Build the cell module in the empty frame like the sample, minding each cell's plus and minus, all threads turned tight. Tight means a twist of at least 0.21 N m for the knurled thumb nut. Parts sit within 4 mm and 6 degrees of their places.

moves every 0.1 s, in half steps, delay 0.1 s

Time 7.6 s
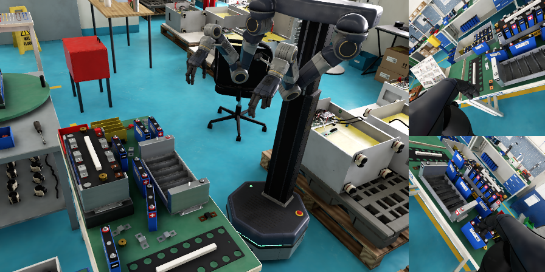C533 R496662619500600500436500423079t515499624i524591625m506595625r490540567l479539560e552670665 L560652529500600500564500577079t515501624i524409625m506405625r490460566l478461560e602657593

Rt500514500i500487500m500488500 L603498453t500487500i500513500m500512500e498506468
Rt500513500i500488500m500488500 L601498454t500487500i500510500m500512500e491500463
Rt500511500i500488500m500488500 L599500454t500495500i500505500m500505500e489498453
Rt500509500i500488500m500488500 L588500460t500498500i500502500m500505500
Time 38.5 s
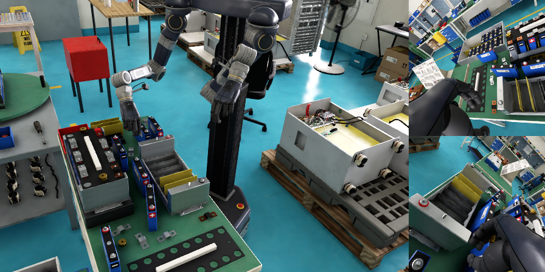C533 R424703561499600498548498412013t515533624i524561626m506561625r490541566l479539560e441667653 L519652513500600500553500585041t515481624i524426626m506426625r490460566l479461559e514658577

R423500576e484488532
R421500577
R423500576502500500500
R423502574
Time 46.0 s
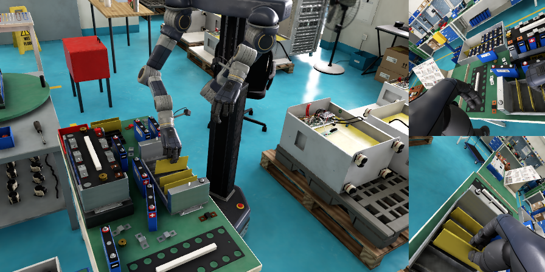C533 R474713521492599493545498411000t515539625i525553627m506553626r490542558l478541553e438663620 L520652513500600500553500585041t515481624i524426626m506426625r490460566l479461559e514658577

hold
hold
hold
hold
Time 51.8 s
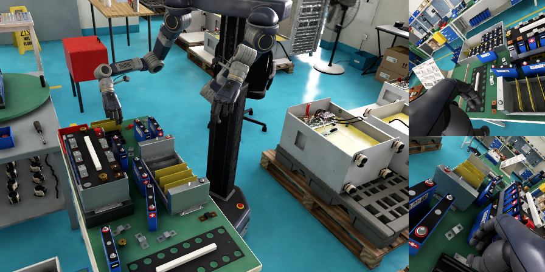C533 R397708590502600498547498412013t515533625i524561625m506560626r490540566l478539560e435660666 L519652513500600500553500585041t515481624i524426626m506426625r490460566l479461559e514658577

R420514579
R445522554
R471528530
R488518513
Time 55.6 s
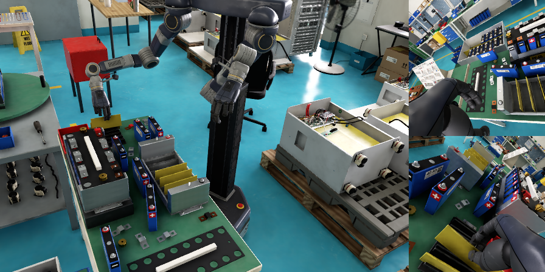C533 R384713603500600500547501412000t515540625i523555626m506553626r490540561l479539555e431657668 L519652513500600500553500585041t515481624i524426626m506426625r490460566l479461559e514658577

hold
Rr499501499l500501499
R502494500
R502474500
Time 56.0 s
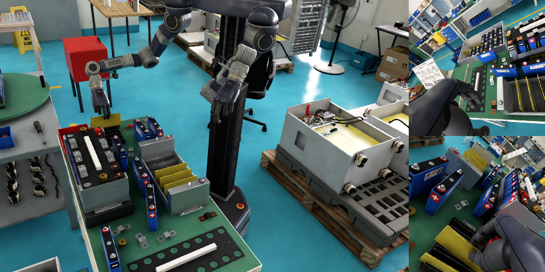C533 R384712603500600500547500412000t515539625i523554626m506553626r490541559l479540553e431657668 L519652513500600500553500585041t515481624i524426626m506426625r490460566l479461559e514658577

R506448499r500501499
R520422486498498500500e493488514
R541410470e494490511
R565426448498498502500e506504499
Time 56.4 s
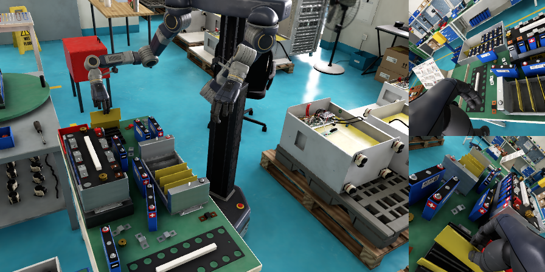C533 R386699601499600500548500412000t515539625i523554626m506553626r490542558l479541553e429655670 L519652513500600500553500585041t515481624i524426626m506426625r490460566l479461559e514658577

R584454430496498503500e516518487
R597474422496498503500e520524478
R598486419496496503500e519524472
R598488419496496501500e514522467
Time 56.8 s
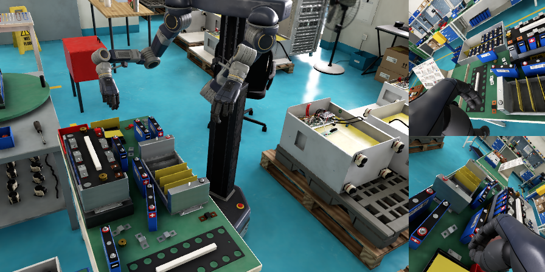C533 R402690588497600498549500413000t515543624i523553625m506551625r490542558l479541553e433658668 L520652513500600500553500585041t515481624i524426626m506426625r490460566l479461559e514658577

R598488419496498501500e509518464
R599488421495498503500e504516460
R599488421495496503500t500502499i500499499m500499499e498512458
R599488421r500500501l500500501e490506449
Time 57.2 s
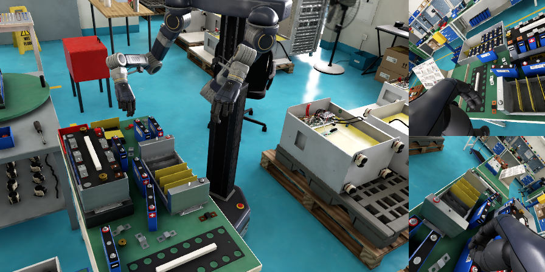C533 R426687567496600495552498414000t515543624i523553625m506551625r490542558l479541553e434663657 L519652513500600500553500585041t515481624i524426626m506426625r490460566l479461559e514658577

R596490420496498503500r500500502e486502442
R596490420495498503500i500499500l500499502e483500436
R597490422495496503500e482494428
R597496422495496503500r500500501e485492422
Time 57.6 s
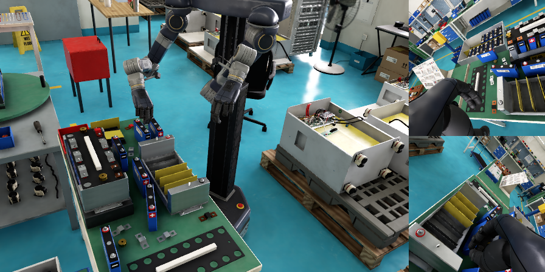C533 R445686551494600493553497415000t515542623i523553625m506551625r490542559l478541554e432663647 L519652513500600500553500585041t515481624i524426626m506426625r490460566l479461559e514658577

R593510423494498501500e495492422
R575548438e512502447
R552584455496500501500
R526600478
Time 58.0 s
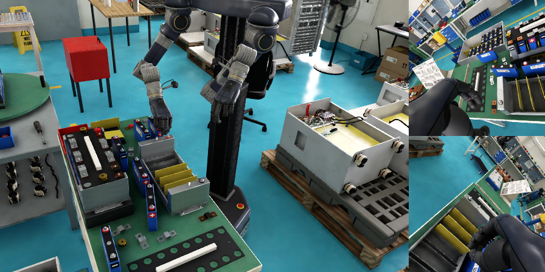C533 R466692534493599490555495417000t515542623i523553625m506551625r490542560l478540555e432663630 L520652513500600500553500585041t515481624i524426626m506426625r490460566l479461559e514658577

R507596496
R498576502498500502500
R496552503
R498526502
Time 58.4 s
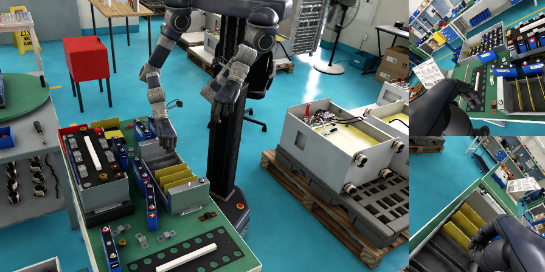C533 R469709532492599489555495417000t515542623i523553625m506551625r490542560l478540555e437666632 L520652513500600500553500585041t515481624i524426626m506426625r490460566l479461559e514658577

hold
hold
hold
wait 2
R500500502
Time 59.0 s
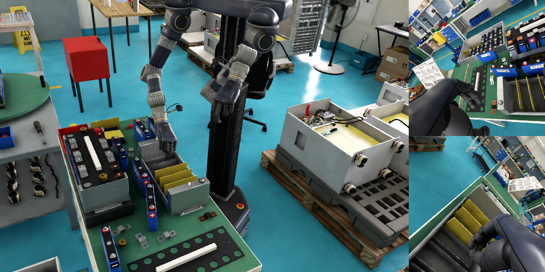C533 R468713532492599489555495417000t515542623i523553625m506551625r490542560l478540555e438666633 L520652513500600500553500585041t515481624i524426626m506426625r490460566l479461559e514658577

hold
R500500502
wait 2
R495474507t500502500m500500499r500500501l501500501
R485452515500500498500t500497500i500503500m500504500r500500502l501500502
R455456541502502498500t500492501i500507501m500508501r500500503l500500502e489498537
R428470567504502499500t500491501i500508501m500508501e496502564
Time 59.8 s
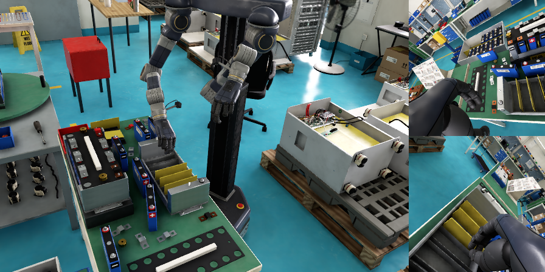C533 R466708533493599488555494417000t515542624i523553625m506553625r490542561l479540555e437666634 L520652513500600500553500585041t515481624i524426626m506426625r490460566l479461559e514658577

R412486583504502497500i501506500r500500502l500500502e509504576
R405498588504502497500r500500502
R403504588505502497500l500500502
R405506588505502497500r500499501
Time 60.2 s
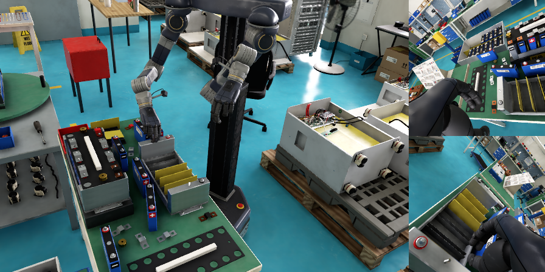C533 R445704552494599491553495415012t515533625i524561625m506560626r490542564l479540558e440667654 L519652513500600500553500585041t515481624i524426626m506426625r490460566l479461559e514658577

R403508588505502497500r500499501
R403508588505502497500l501499501e488480551
R403508588506502499500r500499501e483476546
R403506588506502499500e481476538
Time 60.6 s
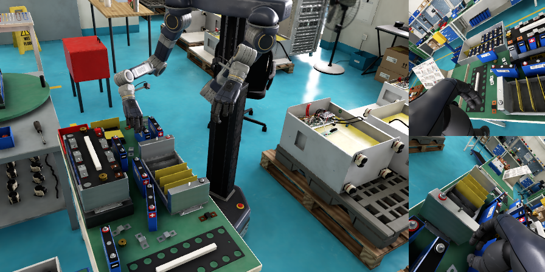C533 R426705569496600493552496415013t515533625i524561625m506561626r490541565l478540559e440664663 L520652513500600500553500585041t515481624i524426626m506426625r490460566l479461559e514658577

R405506588504502497500e478476533
R405506586504502497500e475474527
R405504586505504497500e469470520
R407504586e465468517
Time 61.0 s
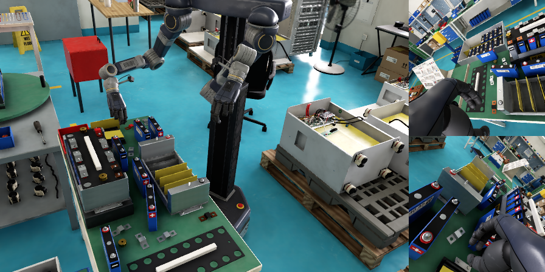C533 R402707591498600497550498413013t515533625i524561625m506561626r490540566l479539560e434657672 L519652513500600500553500585041t515481624i524426626m506426625r490460566l479461559e514658577

R410510583504502497500e462468512
R417514575504502497500e462470503
R441522554504502499500e471480496
R469528531
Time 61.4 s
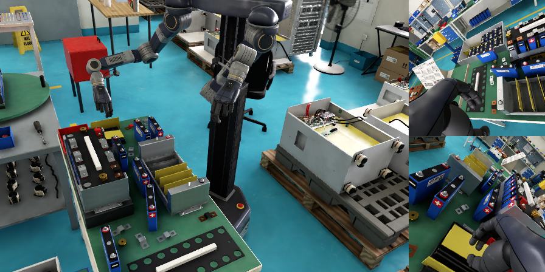C533 R382710608501600499548499412013t515533625i524561625m506561626r490540566l479539560e427651673 L519652513500600500553500585041t515481624i524426626m506426625r490460566l479461559e514658577

R488520513
hold
hold
hold
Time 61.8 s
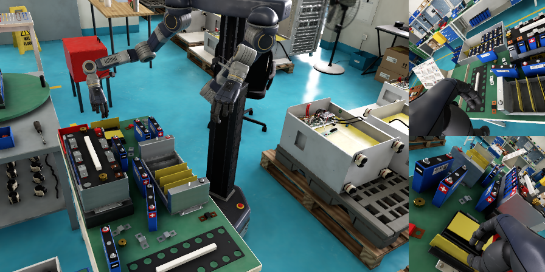C533 R379714610501600500548499412013t515533625i524561625m506561626r490540566l479539560e426651673 L519652513500600500553500585041t515481624i524426626m506426625r490460566l479461559e514658577

hold
hold
R504498499
R506498499
hold
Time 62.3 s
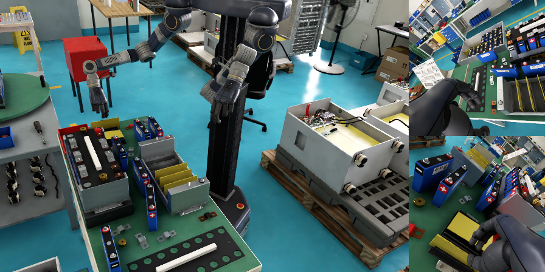C533 R379714610501600500548500412013t515533625i524561625m506561626r490540566l479539560e426651673 L519652513500600500553500585041t515481624i524426626m506426625r490460566l479461559e514658577

hold
hold
R502520502
R502542502
R504544501
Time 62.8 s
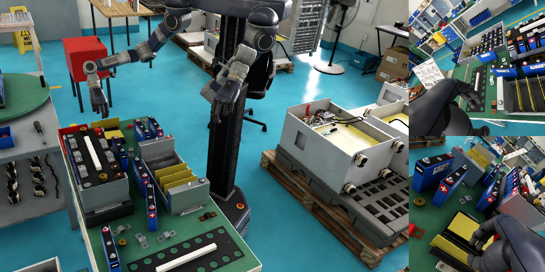C533 R379717610501600500548500412013t515533625i524561625m506561626r490540566l479539560e426652671 L519652513500600500553500585041t515481624i524426626m506426625r490460566l479461559e514658577

R504534501
R504518499
R502504500
hold
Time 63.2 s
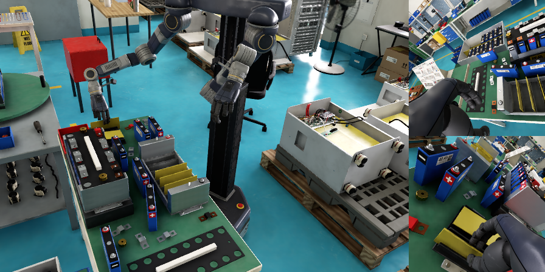C533 R380724610501600500548500412013t515533625i524561625m506561626r490540566l479539560e427653669 L519652513500600500553500585041t515481624i524426626m506426625r490460566l479461559e514658577

hold
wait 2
Rt500506500i500496500m500494500
hold
Rt500506500i499495500m500494500
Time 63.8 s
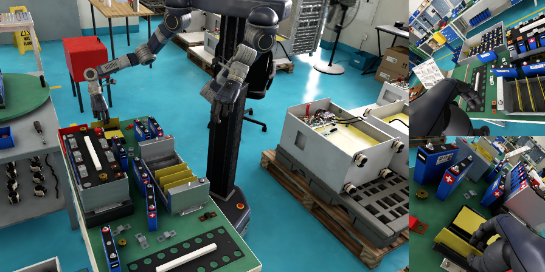C533 R380724610501600500548500412005t515537625i524559625m506556626r490540566l479539560e426653669 L519652513500600500553500585041t515481624i524426626m506426625r490460566l479461559e514658577

Rt500506500i499495500m500494500
Ri500495500
Rt500500499i500495500m500499499
R502498502500502500500t500505498i500499499m499497498
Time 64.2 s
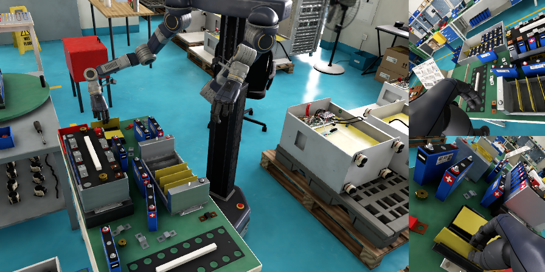C533 R380723610501600500548500412000t515538626i524554626m507553627r490540566l479539560e426653669 L519652513500600500553500585041t515481624i524426626m506426625r490460566l479461559e514658577

Rt501511496i499498498m499495497r500501498l500501498
Ri499499499r500500497l500500497
hold
R504490501i499497499r500500497l501500497
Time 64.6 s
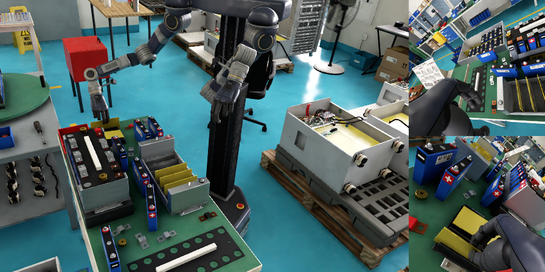C533 R379723610501600500547500412000t515540625i523554625m506554626r490540564l479539557e427653669 L519652513500600500553500585041t515481624i524426626m506426625r490460566l479461559e514658577

R504478501r500500497
R502468502l501501498
R502464500r500500497l500500498e494488513
R502462500
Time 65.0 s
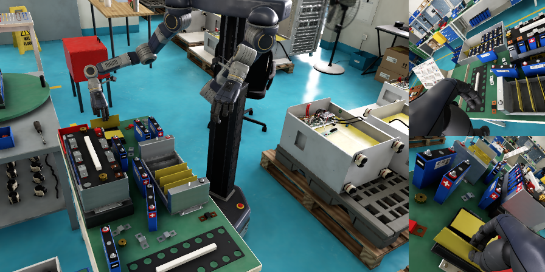C533 R380718610501600500547500412000t515540625i523554625m506553626r490540560l479540555e427652672 L519652513500600500553500585041t515481624i524426626m506426625r490460566l479461559e514658577

R502464502l500501498
R502472502r499501498
hold
hold
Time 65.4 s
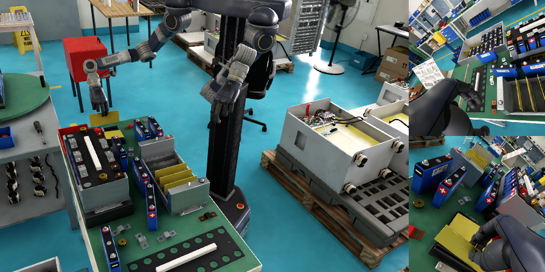C533 R380712610501600500547500412000t515540625i523555625m506553626r490541558l479541553e426651673 L519652513500600500553500585041t515481624i524426626m506426625r490460566l479461559e514658577

hold
R504472499r500502499l500500499
R507442496
R523416483
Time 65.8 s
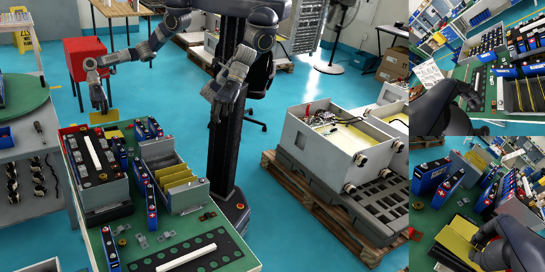C533 R380708610501600500547500412000t515540625i523555625m506553626r490542557l478541552e426651674 L519652513500600500553500585041t515481624i524426626m506426625r490460566l479461559e514658577

R544406465498498502500e499488516
R570428441t500509498e505500507
R591458423498498502500e513516491
R597476414496498503500e514524479
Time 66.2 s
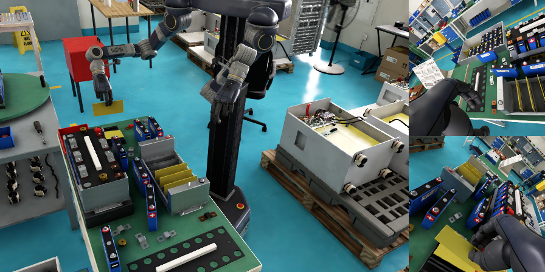C533 R394691598499600499549500413000t515540625i523555625m506553626r490543557l478541552e428651676 L519652513500600500553500585041t515481624i524426626m506426625r490460566l479461559e514658577

R599484413496496503500e511524473
R601488413e506524466
R601490415496498501500e500522461
R601488415496498503500e495518456
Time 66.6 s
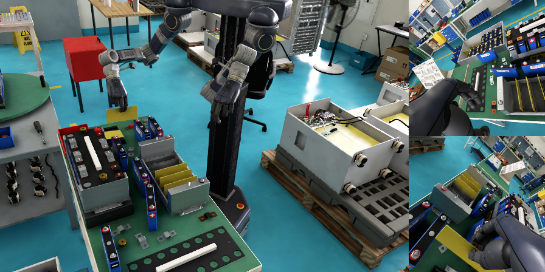C533 R416688578497600497550499414000t515540625i523555625m506553626r490543557l478541552e430656669 L519652513500600500553500585041t515481624i524426626m506426625r490460566l479461559e514658577

R599488413496498503500e489514445
R599488413496498503500e486512438
R601488415496498503500e484510428
R601488413495498503500e482506420
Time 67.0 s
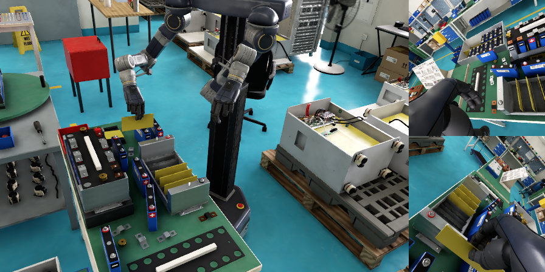C533 R438686559495600495552499415000t515540625i523555625m506553626r490543557l478541552e426658655 L519652513500600500553500585041t515481624i524426626m506426625r490460566l479461559e514658577

R599490413495498503500e482500410
R597494416496498503500e489496402
R596504418496498501500e499494402
R582540429496498501500
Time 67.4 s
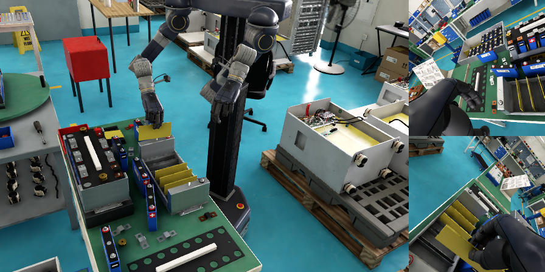C533 R459685539493600493554497416000t515540625i523555625m506553626r490543557l478541552e424658634 L519652513500600500553500585041t515481624i524426626m506426625r490460566l479461559e514658577

R561578445496498503500
R533600471
R511602492
R498582502
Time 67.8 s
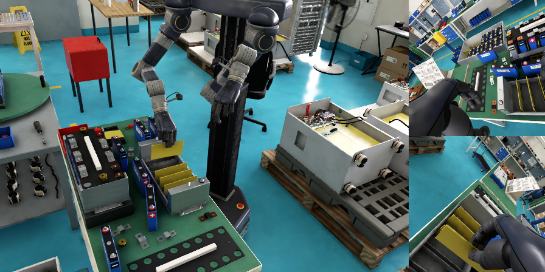C533 R469705531493599492555497416000t515540625i523555625m506553626r490543557l478541552e431662629 L520652513500600500553500585041t515481624i524426626m506426625r490460566l479461559e514658577

R496556503e510508510
R498528502e501500504
R498508502
hold
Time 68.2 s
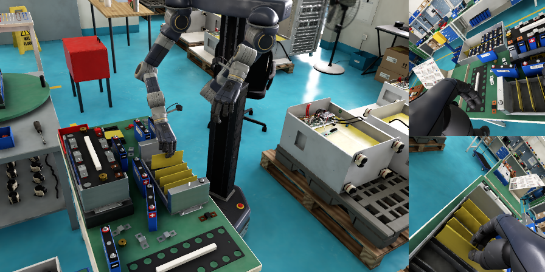C533 R468713531492599491555497416000t515540625i523555625m506553626r490543557l478541552e432663630 L520652513500600500553500585041t515481624i524426626m506426625r490460566l479461559e514658577

hold
hold
hold
hold
